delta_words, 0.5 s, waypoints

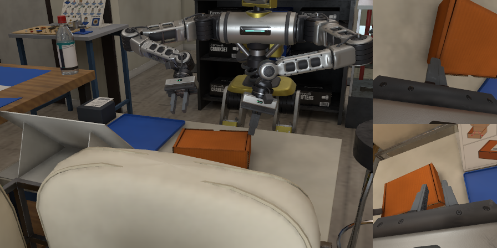R -47 488 1308, -13 59 -80, -95 16 27, 30. L 194 550 1242, -24 96 -11, -96 -22 19, 0. Base. Camera 640, -2 38 92, 100 4 0

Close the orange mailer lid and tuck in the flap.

R left 118 down 9 away 103 tipnear 12 cw 11 tipright 17 L right 2 down 8 away 2 tipright 1 B500500500
